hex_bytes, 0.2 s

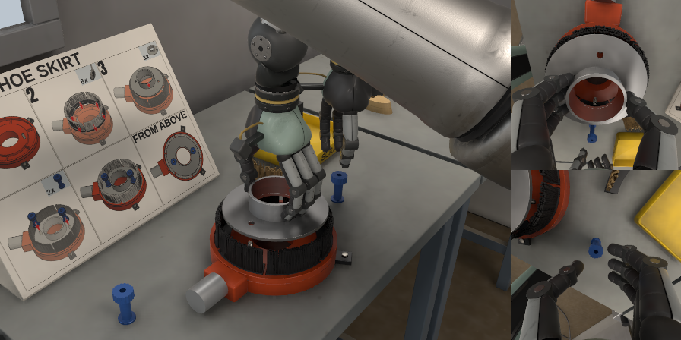R 147 491 861, 1 100 0, -7 0 100, 34, tips 0 -26 145, 23 25 147, 0 25 147, -23 25 146. L 30 483 716, 0 100 0, -77 0 64, 74, tips 0 47 145, 23 -38 146, 0 -45 147, -23 -39 147. Base. Camera 593, 0 53 85, 100 0 0

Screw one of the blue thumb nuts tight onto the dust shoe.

808804806800800800BBD8008008008008008008008008008008008008028098048008008008788007ED8018008008008008117F780080C7FD800800800
